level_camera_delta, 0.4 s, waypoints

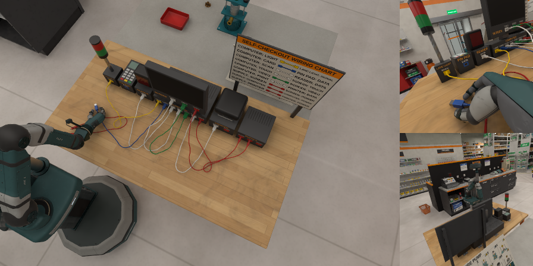R -566 1227 587, -32 51 80, 93 0 37, 15, tips 16 26 125, 16 68 125, 6 44 74. Base. Camera 2088, 0 94 35, 100 0 0

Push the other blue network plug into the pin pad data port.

R500501500499500500492t499506500i500496500m500499499 B500500500
